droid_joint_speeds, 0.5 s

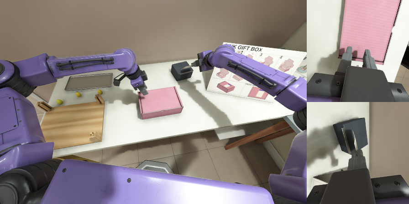R joints 97 42 80 83 -86 -49 -57, 709 -163 177, 63 31 -71, 64 32 70, 0. L joints 109 45 70 107 -54 -74 6, 502 104 146, 10 -30 -95, -95 -31 0, 28. Torso joints 714. Base. Head 7 56. Camera 120 9 617, 55 7 -83, 12 -99 0

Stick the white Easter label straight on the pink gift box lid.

[0.14, 0.02, -0.06, 0.24, -0.10, -0.10, 0.34, 1.00, 0.00, 0.00, 0.00, 0.00, 0.00, 0.00, 0.00, 0.70, 0.000, 0.000, 0.000, 0.000, 0.00, 0.00]
